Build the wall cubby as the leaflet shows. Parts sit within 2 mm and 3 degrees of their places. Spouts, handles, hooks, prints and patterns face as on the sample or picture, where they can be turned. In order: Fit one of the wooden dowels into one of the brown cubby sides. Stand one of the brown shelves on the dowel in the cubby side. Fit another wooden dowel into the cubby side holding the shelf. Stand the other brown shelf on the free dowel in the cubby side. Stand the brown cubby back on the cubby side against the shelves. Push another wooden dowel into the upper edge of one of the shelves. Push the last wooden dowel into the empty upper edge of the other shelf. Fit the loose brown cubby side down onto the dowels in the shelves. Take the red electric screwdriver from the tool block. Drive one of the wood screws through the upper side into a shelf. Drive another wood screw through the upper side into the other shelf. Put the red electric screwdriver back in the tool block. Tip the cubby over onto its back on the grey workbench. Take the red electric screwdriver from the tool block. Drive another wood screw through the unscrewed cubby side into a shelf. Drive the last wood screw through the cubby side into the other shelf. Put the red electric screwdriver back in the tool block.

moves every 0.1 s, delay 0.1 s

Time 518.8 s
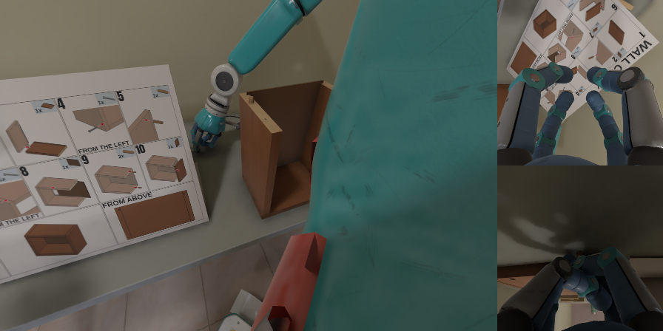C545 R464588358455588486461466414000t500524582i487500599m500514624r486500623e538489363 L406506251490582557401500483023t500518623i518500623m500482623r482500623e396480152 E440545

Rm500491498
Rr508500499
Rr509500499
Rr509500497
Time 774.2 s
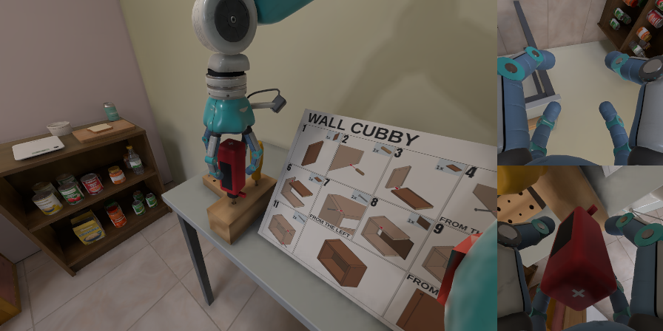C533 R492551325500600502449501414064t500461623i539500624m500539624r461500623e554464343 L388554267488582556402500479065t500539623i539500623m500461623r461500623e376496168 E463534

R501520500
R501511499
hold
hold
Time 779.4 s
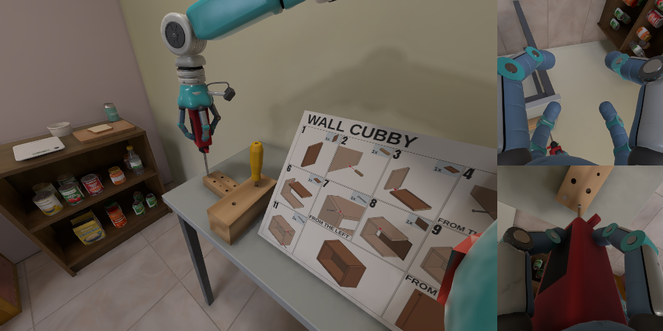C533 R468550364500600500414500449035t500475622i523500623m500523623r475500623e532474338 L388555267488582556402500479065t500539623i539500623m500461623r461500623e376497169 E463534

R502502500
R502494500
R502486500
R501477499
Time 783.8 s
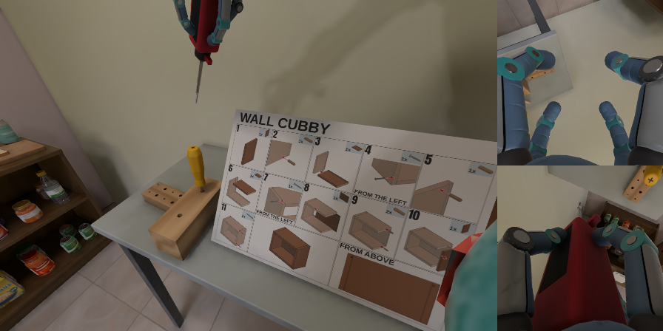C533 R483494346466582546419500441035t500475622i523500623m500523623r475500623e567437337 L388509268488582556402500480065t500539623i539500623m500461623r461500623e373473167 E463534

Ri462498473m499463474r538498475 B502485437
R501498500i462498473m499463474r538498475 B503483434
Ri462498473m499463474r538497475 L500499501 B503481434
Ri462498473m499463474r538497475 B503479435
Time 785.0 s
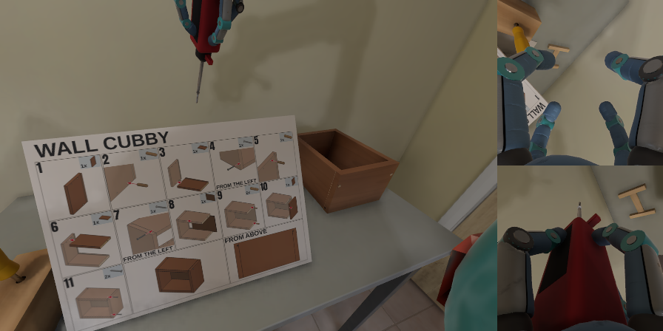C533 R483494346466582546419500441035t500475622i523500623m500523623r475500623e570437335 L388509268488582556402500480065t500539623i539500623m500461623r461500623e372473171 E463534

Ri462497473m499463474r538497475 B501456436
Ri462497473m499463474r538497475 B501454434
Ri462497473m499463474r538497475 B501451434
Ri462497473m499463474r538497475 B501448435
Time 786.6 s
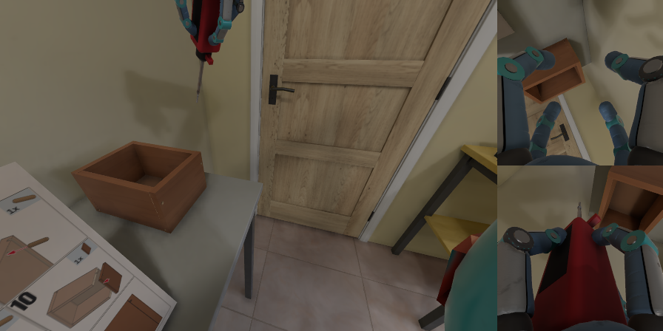C533 R483494346466582546419500441035t500475622i523500623m500523623r475500623e570437335 L389509269488582556402500480065t500539623i539500623m500461623r461500623e372473171 E463534

Ri462497473m499463474r538497475 B508418458
Ri462497473m499463475r538497475 L500499499 B507416462
Ri462497473m499463475r538497475 B506414466
Ri462497473m499463475r538497475 B506412470
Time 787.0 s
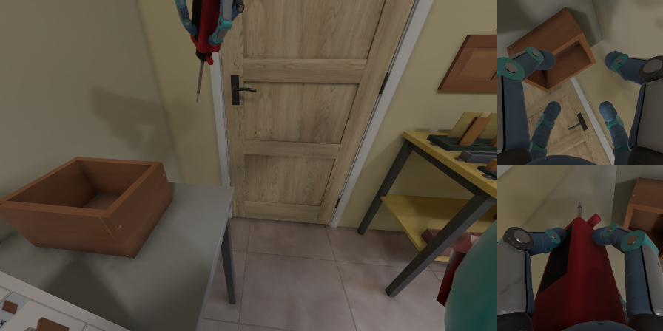C533 R483494346466582546419500441035t500475622i523500623m500523623r475500623e569437336 L389509269488582556402500480065t500539623i539500623m500461623r461500623e373473168 E463534

Ri462497473m499463475r538497475 B505411473
Ri462497473m499463475r538497475 B504409476
Ri462497473m499463475r538497475 L500499499 B504408481
Ri462497473m499463475r538497475 B504406486
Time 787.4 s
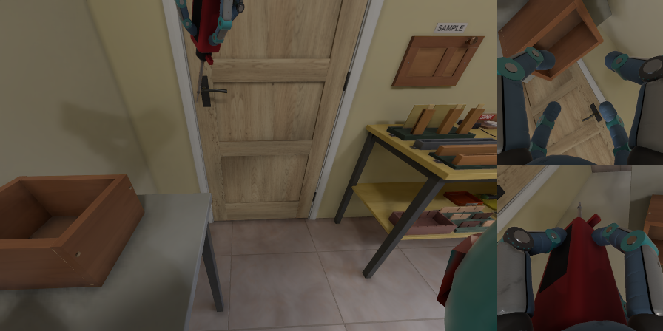C533 R483494346466582546419500441035t500475622i523500623m500523623r475500623e570437335 L389509268488582556402500480065t500539623i539500623m500461623r461500623e372473171 E463534

Ri462497473m499463475r538497475 B503405490
Ri462497473m499463475r538497475 B501404493
Ri462497473m499463475r538497475 B501403498
R501497498i462497473m499463475r538497475 B501402503
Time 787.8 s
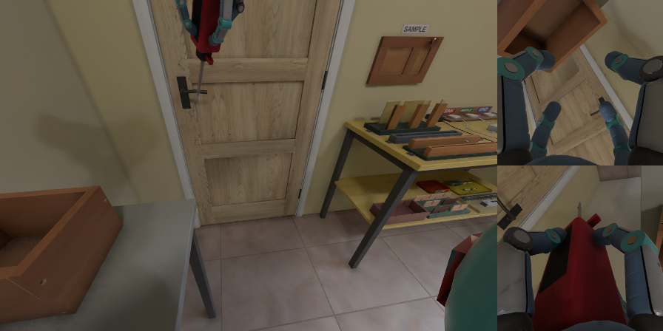C533 R483495346466582546419500441035t500475622i523500623m500523623r475500623e571437335 L389510268488582556402500480065t500539623i539500623m500461623r461500623e372473170 E463534

Ri462497473m499463475r538497475 L501498498 B500401507
Ri462497473m499463475r538497475 B499400511
Ri462497473m499463475r538497475 B499400513
Ri462497473m499463475r538497475
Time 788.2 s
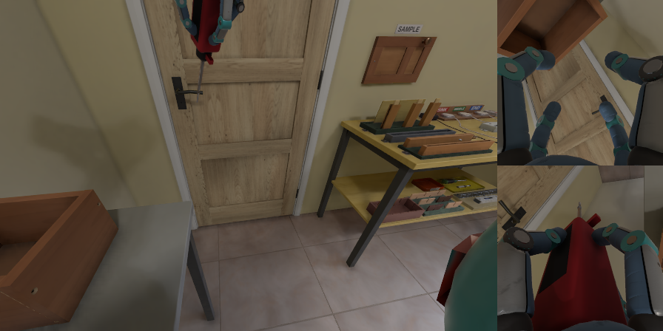C533 R483495346466582546419500441035t500475622i523500623m500523623r475500623e570437335 L389509268488582556402499480065t500539623i539500623m500461623r461500623e372473170 E463534

Ri462497473m499463475r538497475
Ri462497473m499463475r538497475
Ri462497473m499463475r538497475
Ri462497473m499463475r538497475
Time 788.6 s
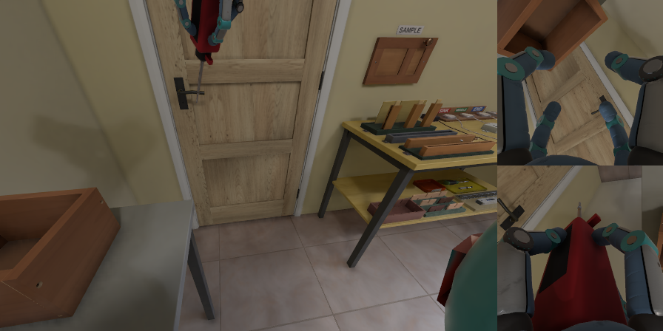C533 R483494346466582546419500441035t500475622i524500623m500523623r475500623e570437336 L389509268488582556402500480065t500539623i539500623m500461623r461500623e371473171 E463534

R497499499500499500500t500528484i462497473m499463475r538497475
Ri462497473m499463475r538497475
R500496495i462497473m499464475r538497475 B500500501
Ri462497473m499463475r538497475 B501503476
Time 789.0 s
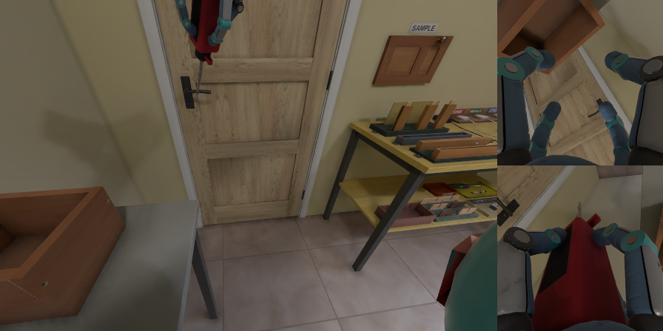C533 R483494345466582546420500440035t500475622i524500623m500523623r475500623e570437337 L388510268488582556402500479065t500539623i539500623m500461623r461500623e372473171 E463534

Ri462497473m499464475r538497475 B502503483
Ri462497473m499464475r538497475
Ri462497473m499464475r538497475
Ri462497473m499464475r538497475
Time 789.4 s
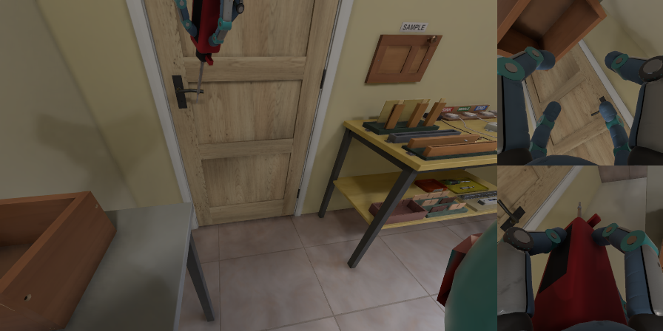C533 R483494346466582546420500440035t500475622i523500623m500523623r475500623e571437336 L389509268488582556402500480065t500539623i539500623m500461623r461500623e372473171 E463534

Ri462497473m499464475r538497475
Ri462497473m499464475r538497475
Ri462497473m499464475r538497475
Ri462497473m499464475r538497475
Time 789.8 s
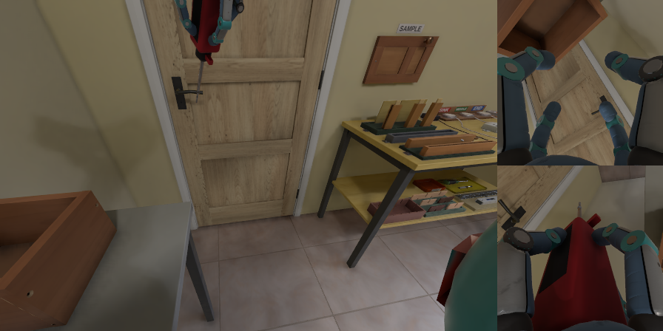C533 R483495346466582546420500440035t500475622i523500623m500523623r475500623e571437335 L389510268488582556402500480065t500539623i539500623m500461623r461500623e372473170 E463534

Ri462497473m499464475r538497475
Ri462497473m499464475r538497475
Ri462497473m499464475r538497475 B500500500
Ri462497473m499464475r538497475
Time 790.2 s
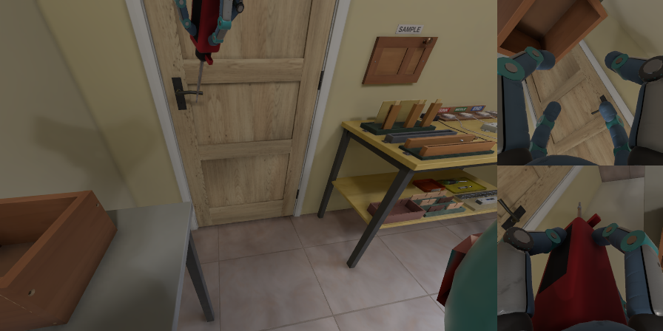C533 R483495346466582546420500440035t500475622i523500623m500523623r475500623e571437335 L389509268488582556402500480065t500539623i539500623m500461623r461500623e372473170 E463534

Ri462497473m499464475r538497475
Ri462497473m499464475r538497475
Ri462497473m499464475r538497475
Ri462497473m499464475r538497474 E502501
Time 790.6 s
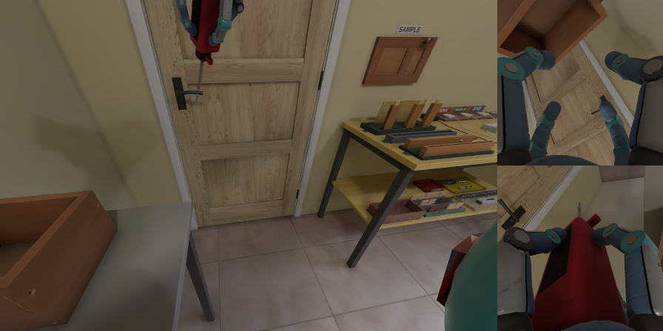C533 R483495346466582546420500440035t500475622i523500623m500523623r475500623e571437335 L389509268488582556402500480065t500539623i539500623m500461623r461500623e372473170 E463534

Ri462497473m499464475r538497474 E519514
Ri462497473m499464475r538497474 E548535
Ri462497473m499464475r538496474 E581559
Ri462497473m499464475r538496474 E604576
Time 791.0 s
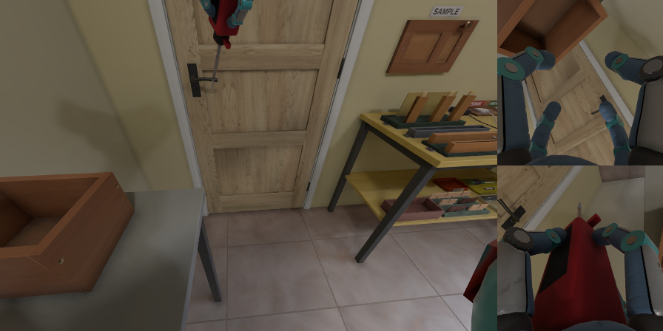C543 R509491348477582552409500459035t500475622i523500623m500523623r475500623e592434318 L400506293501582557400500502065t500539623i539500623m500461623r461500623e362470201 E476543

Ri462497473m499464475r538496474 E607578
Ri462497473m499464475r538496474 E590566
Ri462496473m499464475r538496474 E557542
Ri462496473m499464475r538496474
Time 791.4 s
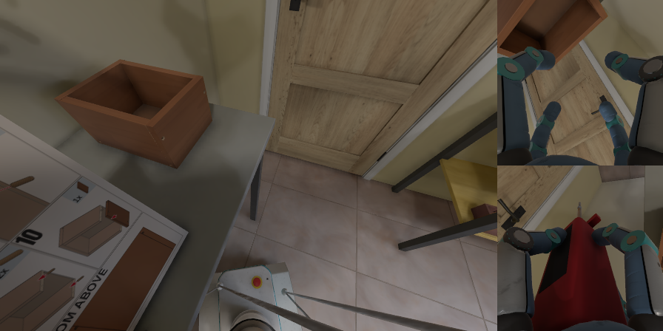C558 R549487340497582557400500494035t500475622i523500623m500523623r475500623e617430283 L428502327521582553407500537065t500539623i539500623m500461623r461500623e360465255 E496558

Ri462496473m498464475r538496474
Ri462496473m498464475r538496474
Ri462496473m498464475r538496474
Ri462496473m498464475r538496474
Ri462496473m498464475r538496474
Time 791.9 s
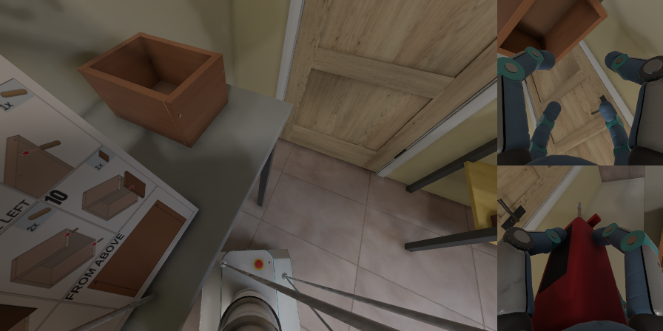C559 R552487339498582557400500496035t500475622i523500623m500523623r475500623e618430281 L430502329522582553408500539065t500539623i539500623m500461623r461500623e360465258 E498559

Ri462496473m498464475r538496474 B499500500
Ri462496473m498464475r538496474 B490500500
Ri462496473m498464475r538496474 B476500500
Ri462496473m498464475r538496474 B464500501
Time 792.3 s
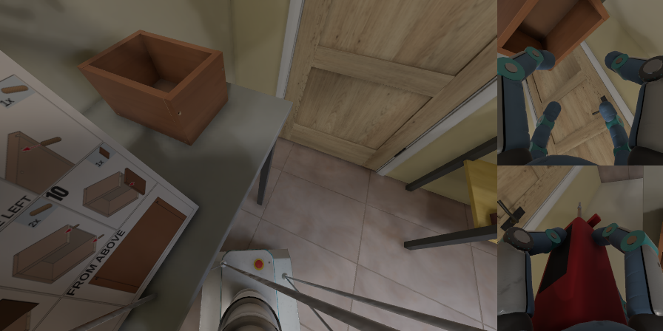C559 R552487339498582557400500496035t500475622i523500623m500523623r475500623e618429282 L430502329522582552408500539065t500539623i539500623m500461623r461500623e360465259 E498559

Ri462496473m498464475r538496474 B458500501
Rt500528483i462496473m498464475r538496474 B460500501
Ri462496473m498464475r538496474 B470500501
Ri462496473m498464475r538496474 B486500501
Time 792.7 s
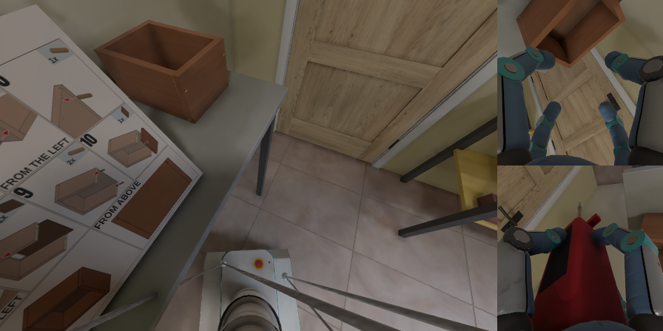C558 R552486339498582558400500496035t500475622i524500623m500523623r475500623e618430282 L430501329522582553408499539065t500539623i539500623m500461623r461500623e360465259 E498559

Rt500527484i462496473m498464475r538496474
Ri462496473m498464475r538496474
Ri462496473m498464475r538496474
Rt500528484i462496473m498464475r538496474
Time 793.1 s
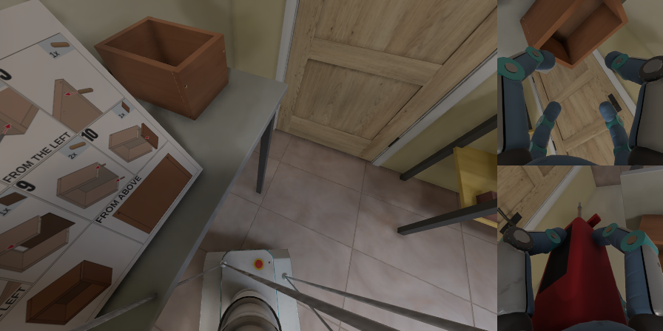C559 R552487339498582557400500496035t500475622i523500623m500523623r475500623e618430281 L430502329522582553408500539065t500539623i539500623m500461623r461500623e360465258 E498559

Ri462496473m498464476r538496475
Ri462496473m498464475r538496474
Rt500527484i462496473m498464475r538496474
Ri462496473m498464475r538496474
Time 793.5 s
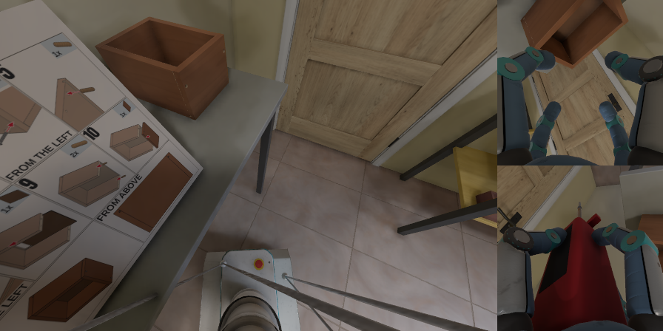C559 R552487339498582557400500496035t500475622i523500623m500523623r475500623e618429280 L430502329522582553408500539065t500539623i539500623m500461623r461500623e360465257 E498559

Ri462496473m498464475r538496474
Rt500528484i462496473m498464476r538496475 E502499
Ri462496473m498464476r538496475 E516484
Ri462496473m498464475r538496474 E540457
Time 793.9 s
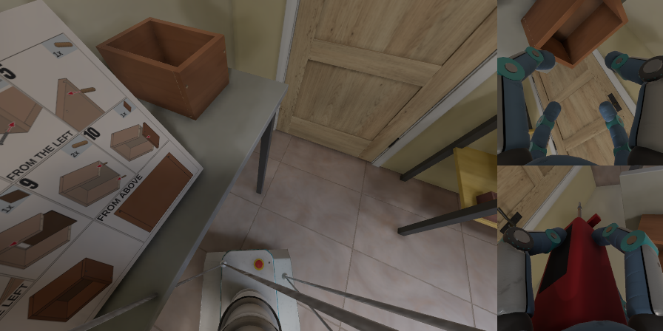C558 R553487338499582557400500498035t500475622i523500623m500523623r475500623e618430279 L431502330523582552408500540065t500539623i539500623m500461623r461500623e361465260 E499558

Rt500527484i462496473m498464475r538496474 E565431
Ri462496473m498464475r538496474 E576420
Ri462496473m498464475r538496474 E565431
Rt500528484i462496473m498464476r538496475
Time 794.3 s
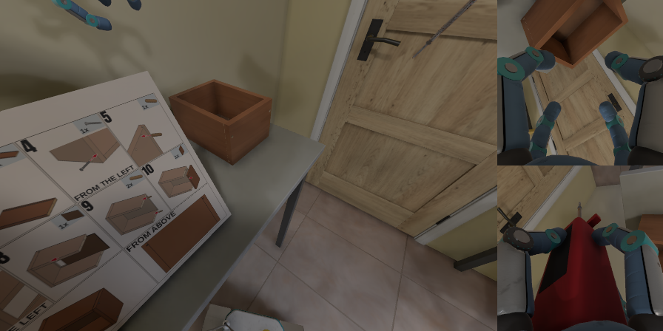C539 R582493314516582555404500528035t500475622i523500623m500523623r475500623e626435237 L463508343538582543425500566065t500539623i539500623m500461623r461500623e375471297 E516539

Ri462496473m498464476r538496475
Ri462496473m498464475r538496474
Rt500527484i462496473m498464475r538496474
Ri462496473m498464475r538496474
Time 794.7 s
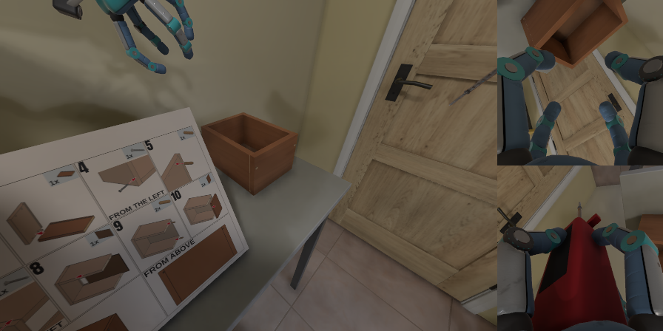C537 R585493310518582554405500532035t500475622i523500623m500523623r475500623e626436232 L468508344539582542428500569065t500539623i539500623m500461623r461500623e377472302 E518537

Ri462496473m498464475r538496474
Rt500528484i462496473m498464476r538496475
R498499498501499499500i462496473m498464476r538496475 L500497501499499500500t500495500i495500500m500505500r505500500
R496503498502497495500i462496473m498464475r538496474 L503493506496496501500
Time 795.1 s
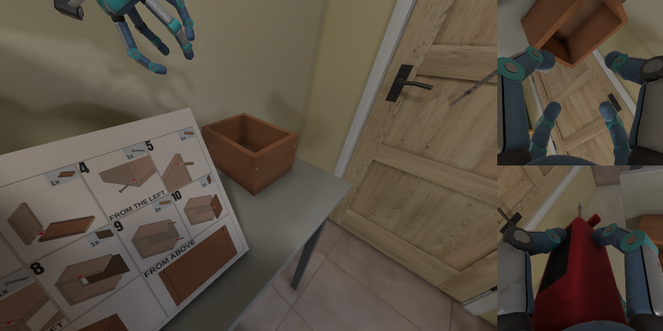C537 R585493310518582555405500532035t500475622i523500623m500523623r475500623e626436232 L468508344539582541427500568063t500538623i538500623m500462623r462500623e378472302 E518537

R493509497504494491500t500527484i462496473m498464475r538496474 L506490511492494501500i495500500m500505500
R490513497505491488500i462496473m498464475r538496474 L508488516488492502500t500495500i495500500m500505500r505500500
R489514497506490487500i462496473m498464476r538496474 L510489517486490502500t500495500i495500500m500505500r505500500
R489515497506490486500t500528484i462496473m498464476r538496474 L511494515486489502500t500498499i496500499m500504499r504500499
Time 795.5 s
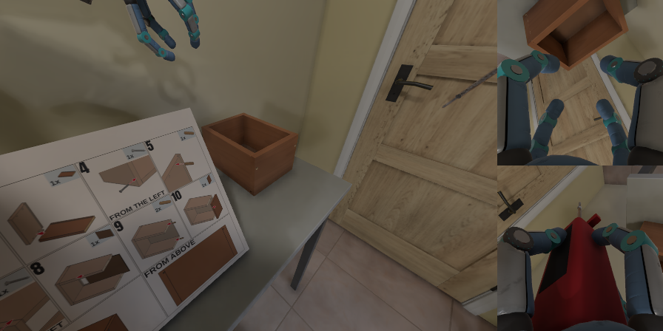C537 R582499310524574563403514521035t500475622i524500623m500523623r475500623e625438236 L471504350532589531420508559051t500532623i532500623m500468623r468500623e387471309 E518537

R489515496507490485500i462496473m498464476r538496474 L511501513486489502500t500490497i484500495m500516495r515500495
R488516496507490485500i462496473m498464476r538496474 L511510511486490502500t500498500i497500500m500503500r503500500
R489515496507490486500t500527484i462496473m498464475r538496474 L512517510487490502500t500492498i490500497m500510497r510500497
R489515497506490486500i462496473m498464475r538496474 L512523508487489503500t500504502i506500503m500494503r494500503
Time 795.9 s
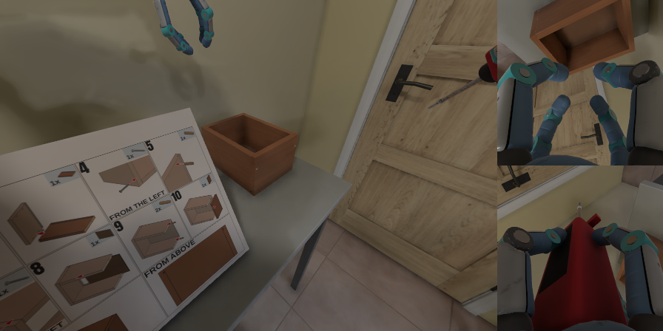C537 R577507309529559575407536507035t500475622i524500623m500523623r475500623e622443244 L477510356524596515410517540035t500525621i523500621m500477621r477500621e399473316 E518537

R489515497506490486500t500528484i462496473m498464476r538496474 L513527506486489503500i506500502m500494502
R489516496507490486500i462496473m498464476r538496474 L512532505486489502500i507500502m500493502r493500502
R489515496507490486500i462496473m498464476r538496474e486515520 L512538504487489502500
R489515496507490485500i462496473m498464476r538496474 L512543502487490502500
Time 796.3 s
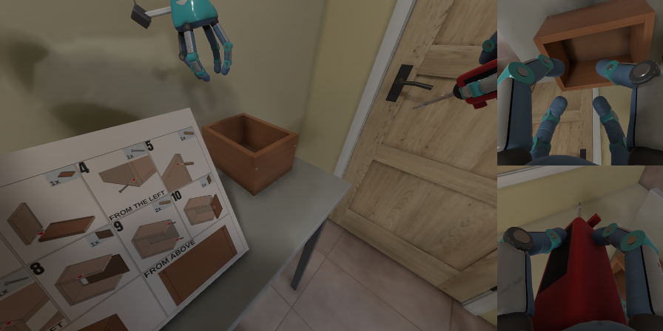C537 R573514308529547583415553499035t500475622i524500623m500523623r475500623e617450253 L482523358520598500405519523045t500530623i529500623m500471623r471500623e410480319 E518537

R489515497507490485500i462496473m498464476r538496474 L511546501488491502500
R489516497506490486500i462496473m498464476r538496474 L510546501489491502500
R489515496506490486500i462496473m498464476r538496474 L508542500490492502500
R490515496507490485500i462496473m498464476r538496474 L506533500493494501500
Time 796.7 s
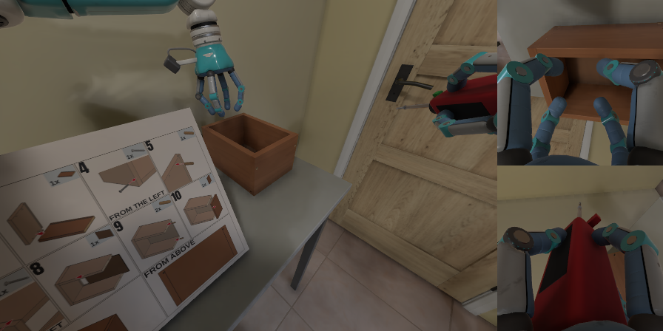C537 R568522307524531592431572493035t500475622i523500623m500523623r475500623e611458260 L486545358518597483402519506046t500530623i530500623m500470623r470500623e421489320 E518537

R489515497507490485500i462496473m498464476r538496474 L504521500496496501500
R489515497506490486500i463496473m498464476r538496474e487521511 L501509499
R490515496506490486500i463496473m498464476r538496474e496527505 L500501499500500500500
R490516496507490486500i463496473m498464476r538496474e502533499
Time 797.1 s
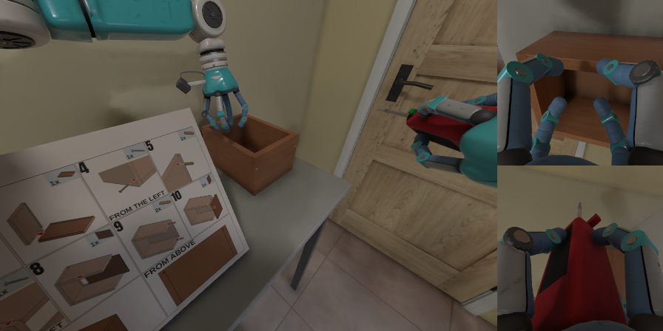C537 R563529307514518597450586492035t500475622i523500623m500523623r475500623e606468265 L487549358517597481402518503046t500530623i530500623m500470623r470500623e425492319 E518537

R490516496507490486500i463496473m498464476r538496474e503532497
R490515497507490486500i463496473m498464476r538496474e504529495
R490515497506490486500i463496473m498464476r538496474e506528492
R490515497506490485500i463496473m498464476r538496474e504526492
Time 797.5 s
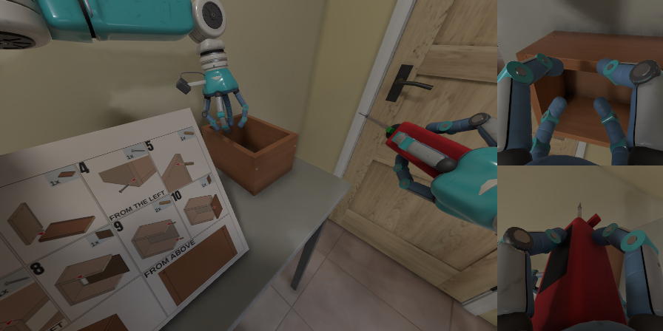C537 R559536306504507600468595494035t500475622i523500623m500523623r475500623e608481263 L487549358518597481402518503046t500530623i530500623m500470623r470500623e425492319 E518537

R490515497507490485500i463496473m498464476r538496474e505525491
R490515497507490486500i463496473m498464476r538496474e505525489
R490515497506490486500i463496473m498464476r538496474e506522488
R490515497506490486500i463496473m498464476r538496474e506520488
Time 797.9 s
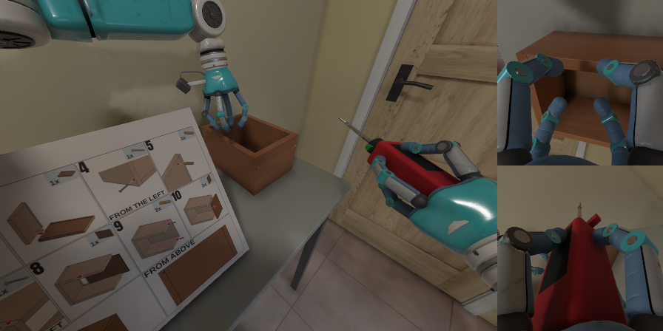C537 R555543305489498599490600501035t500475622i523500623m500523623r475500623e610492259 L487549358518597481402518503046t500530623i530500623m500470623r470500623e425492319 E518537

R490515497507490486500i463496473m498464476r538496474e505519488
R491514497507490486500i463496473m498464476r538496474e505517488
R491514497506490486500i463496473m498464476r538496474e503515490
R490515497506490485500i463496473m498464476r538496474e502513492
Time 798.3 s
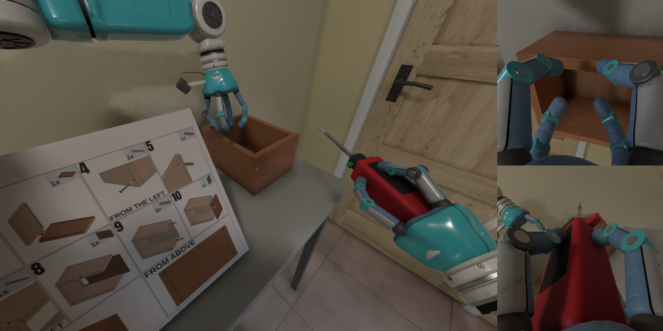C537 R551550305474493596511599510035t500475622i523500623m500523623r475500623e612500254 L487549358518597481402518503046t500530623i530500623m500470623r470500623e425492319 E518537

R490515497506490485500i463496474m498464476r539496475e500511494
R490515497506490486500i463496474m498464476r539496474e500511494
R490515498507490486500i463496474m498464476r539496474e499510495
R490514498507490486500i463496474m498464476r539496474e496507499
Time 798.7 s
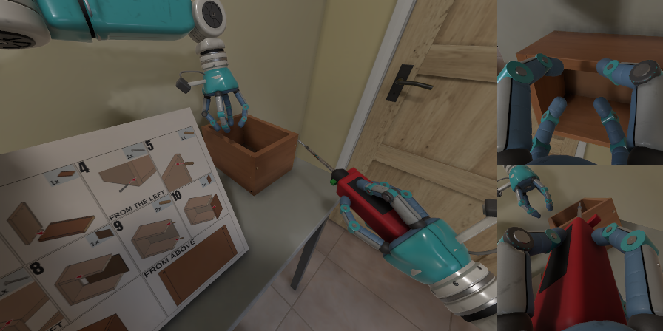C537 R546557304458491590530593523035t500475622i523500623m500523623r475500623e612504251 L487549358518597481402518503046t500530623i530500623m500470623r470500623e425492319 E518537

R490514498506490486500i463496474m498464476r539496474e497507498
R491515498506490485500i463496474m498464476r539496474e498506498
R491515498506490485500i463496474m498464476r539496474e496505501
R491514497506490486500i463496474m498464476r539496474e496505500
